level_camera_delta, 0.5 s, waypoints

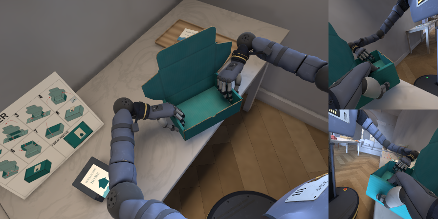R 179 713 487, 1 84 -54, -77 -34 -55, 2, tips 20 36 124, 18 55 126, 3 52 125, -12 49 121, -27 50 109. L -40 722 372, 44 87 -22, -87 36 -33, 3, tips 22 -41 122, 21 -60 125, 4 -58 124, -12 -59 120, -29 -60 110. Base. Camera 811, -11 84 53, 99 13 0

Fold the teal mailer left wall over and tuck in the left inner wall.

R500500499500501501498t495528487i502484494m501495498r500499499l500501500 L501500500501500499497t498482492i499511496m500501499r500500500l500501500 B500500355
